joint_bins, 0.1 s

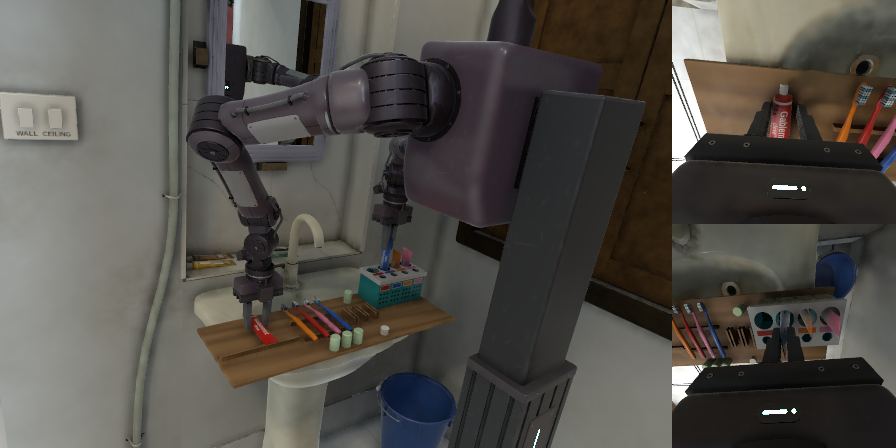R joints 82 43 -107 101 -68 -9 -32, 441 -180 172, 0 3 -100, -3 -100 -3, 8. L joints 72 37 -122 82 -46 -9 -45, 434 229 27, 0 0 -100, -3 -100 0, 37. Torso joints 830. Base. Camera -432 693 623, 75 -58 -31, -58 -81 11

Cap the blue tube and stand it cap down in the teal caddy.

123 126 126 123 133 126 124 14 128 128 128 127 128 128 128 85 128 128 128 128
